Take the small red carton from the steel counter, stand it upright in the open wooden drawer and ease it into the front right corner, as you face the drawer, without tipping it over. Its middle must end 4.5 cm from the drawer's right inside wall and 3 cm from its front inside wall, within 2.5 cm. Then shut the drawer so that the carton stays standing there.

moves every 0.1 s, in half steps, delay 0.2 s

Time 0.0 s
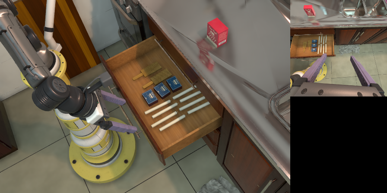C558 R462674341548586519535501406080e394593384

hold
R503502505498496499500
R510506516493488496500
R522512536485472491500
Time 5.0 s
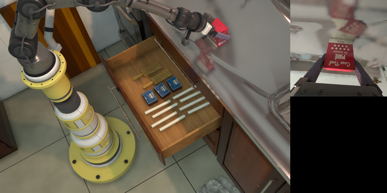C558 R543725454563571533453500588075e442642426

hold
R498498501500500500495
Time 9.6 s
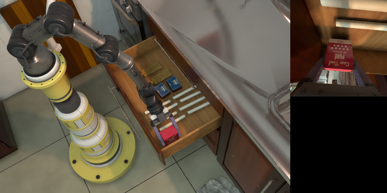C558 R484804374533571437589500547070e438690415

R500512500
hold
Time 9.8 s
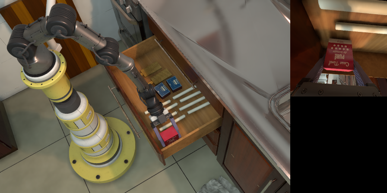C558 R484806374533571437588500547070e438693415

hold
R500500500500500500500
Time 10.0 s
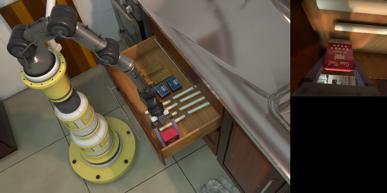C558 R484806374533570437588500547070e438694415

hold
hold
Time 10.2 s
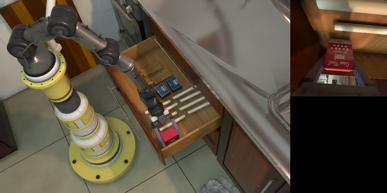C558 R484806374533570437588500547070e438694415

hold
R500500500500500500510
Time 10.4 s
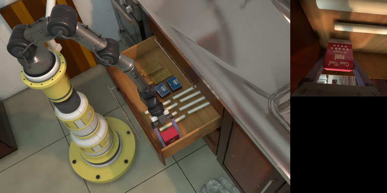C558 R484806374533570437588500547070e438694415

hold
hold
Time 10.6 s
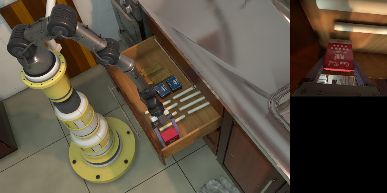C558 R484806374533570437588500547070e438694415

hold
R498500501
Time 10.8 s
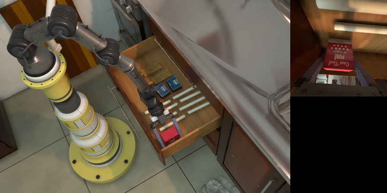C558 R485806374533570437588500547080e438694415

R489500515
R478498535
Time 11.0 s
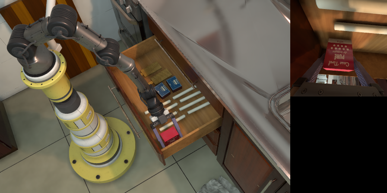C558 R485806374533570437588500547080e438694415

R468496554
R464492569500498500500
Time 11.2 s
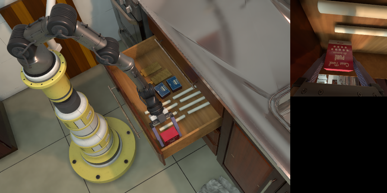C558 R483806376533570437589500547080e438694416

R465494565
R476494552500500500460
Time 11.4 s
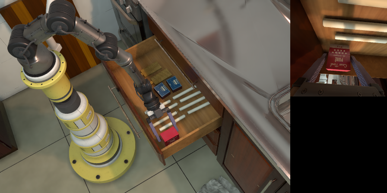C558 R479806383533570437588500547080e437692420

R505498542500500500460
R533502539501500502460
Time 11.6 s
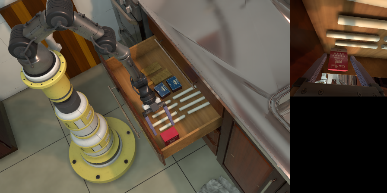C558 R476805390534570438588500547080e436691425

R555504537501500502460
R567506534500500500460
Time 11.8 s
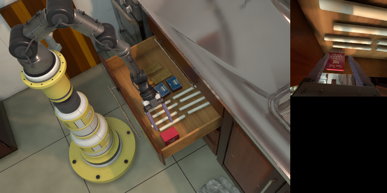C558 R478805394534570437588500547059e436690429

R566510516500500500463
R558512493
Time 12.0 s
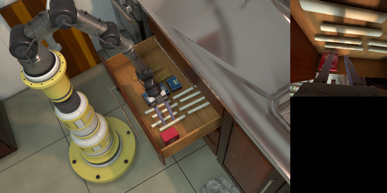C558 R484805398533570437588500547030e439692432

R548516463
R539518436e506530451
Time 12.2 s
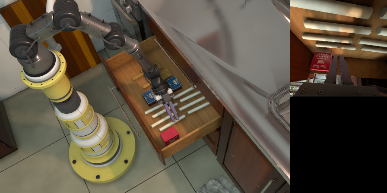C558 R490806399533570437588501547008e442695433

R529516428
R517512431
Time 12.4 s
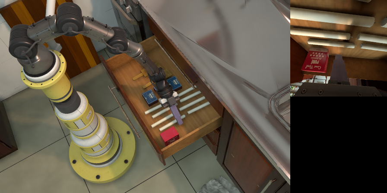C558 R496809394533571437588501547000e444698430

R501508448
R486504469
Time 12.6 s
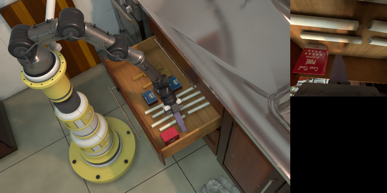C558 R499810386533571437588501547000e444701424

R474502480
R473500482
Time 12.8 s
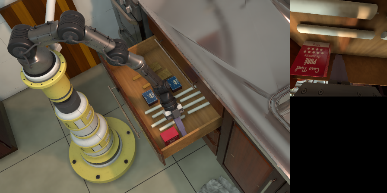C558 R499811382533571437588501547000e444702420

R474500486
R474500486
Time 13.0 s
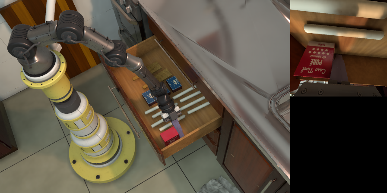C558 R495811379533571438588500547000e443701418

R476500486
R478500487
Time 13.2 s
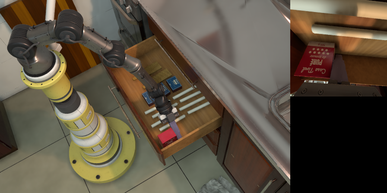C558 R492811378534571438588500548000e442700417

R486500493
hold
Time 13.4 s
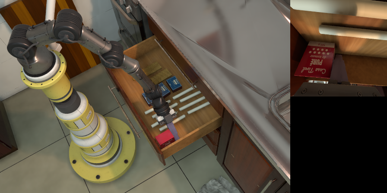C558 R490811376533571438588500547000e441700416

R498500501
hold
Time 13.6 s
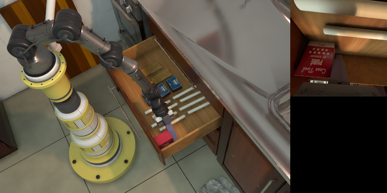C558 R489811375533571437588500547000e440699416

hold
R501490502
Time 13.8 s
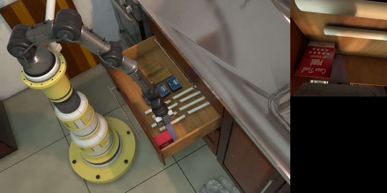C558 R488811375533571437588500547000e440699416

R500476506
R497450513
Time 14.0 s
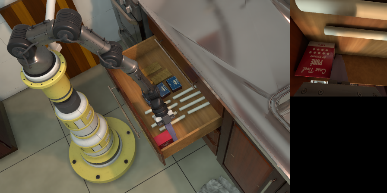C558 R488811376533571437588501547000e440699416

R492428517500498500500
R487414520502488499500e474410505
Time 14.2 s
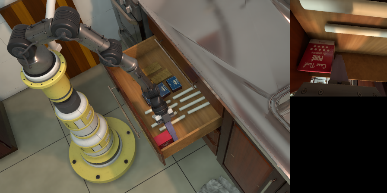C558 R488807377533571438588500547000e440697416

R476414521502476501500e467402498
R469422516501470502500e473404491
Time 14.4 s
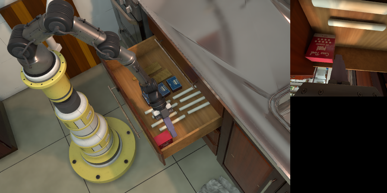C558 R487798379535571438587500549000e440689417

R464432513501466502500e473414484
R456446507501464502500e468428473
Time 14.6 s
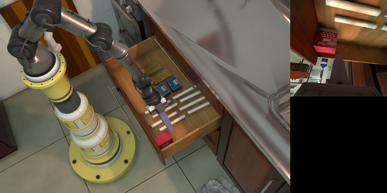C558 R485791380539571442583500556000e436678417

R447460501502462501500e468442463
R432478493501462502500e474460449
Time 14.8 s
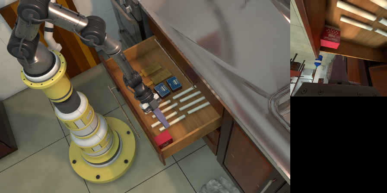C558 R480782382548572449573500569000e433668416

R422492487501462502500e483480434
R415502485501462502500e486494415
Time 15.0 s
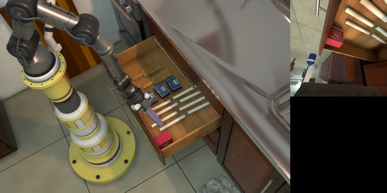C558 R473778382554572457562500578000e429662412

R415506483501462502500e483506395
R425526489501466502500e483530395
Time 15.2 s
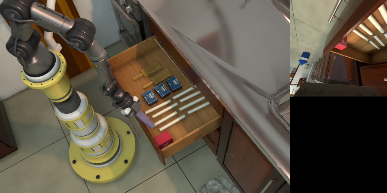C558 R466778381557573463554500584000e427659405

R443548496502472501500e483556411
R470562504502484501500e491568451
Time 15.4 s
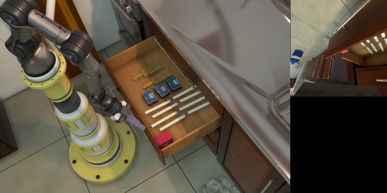C558 R455779378562574474538500592000e425659394

R498564509500494500500
R516548514
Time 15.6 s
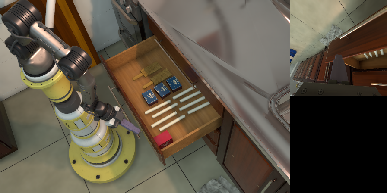C558 R449785378564574480530500595000e423665383

R527526518
R546510525499494498500
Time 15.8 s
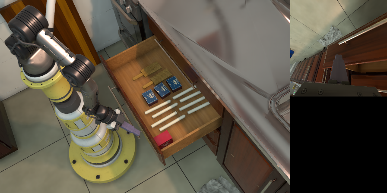C558 R450792380564574481529500596000e423673382

R567502534499486498500
R586502544499480498500
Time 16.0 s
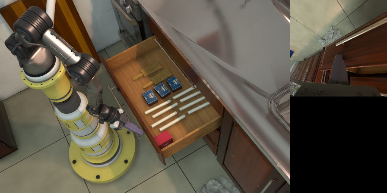C558 R453794382564574481529500596000e426676385

R595502550501476496500
R601500554500474494500
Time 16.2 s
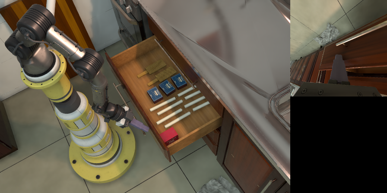C558 R461794386566574485523500597000e429676389

R601500554500474494500
R599500555501474496500
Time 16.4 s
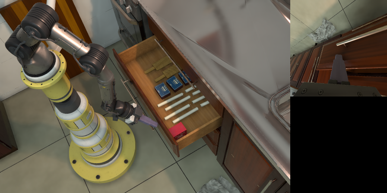C558 R471794391568572491514499599000e433676394

R596500554499476496500
R595498556498476494500
